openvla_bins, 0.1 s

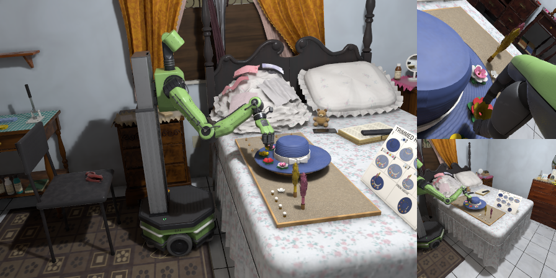R 298 37 1845, 5 95 31, 30 28 -91, 15, tips 15 25 124, 15 66 125, 7 43 71, -10 40 63. Base. Camera 872, -7 -93 -36

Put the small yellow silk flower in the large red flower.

128 136 124 128 133 130 1 128 128 128 128 128 128 128 128 128 128 128 128 128 128 128
